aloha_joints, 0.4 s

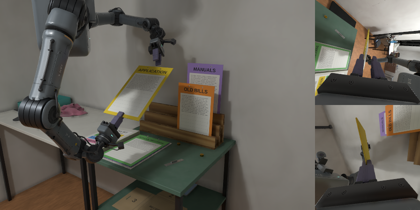R joints -20 28 -61 82 58 73 -51, 205 -81 253, 60 54 59, 43 40 -81, 2. L joints 102 58 -109 117 -36 36 -51, 409 98 470, -19 -77 -60, -46 -47 75, 24. Torso joints 691. Base. Camera 143 -1180 595, 20 94 -26, 98 -21 -1
[1.776, 1.019, -1.901, 2.035, -0.633, 0.634, -0.883, 0.25, -0.354, 0.480, -1.070, 1.434, 1.010, 1.267, -0.897, 0.02, 0.691, 0.000, 0.000, 0.000]

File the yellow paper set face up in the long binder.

[1.839, 0.996, -1.898, 2.155, -0.717, 0.294, -0.751, 0.25, -0.300, 0.516, -1.239, 1.391, 0.992, 1.030, -1.004, 0.00, 0.690, 0.000, 0.000, 0.000]
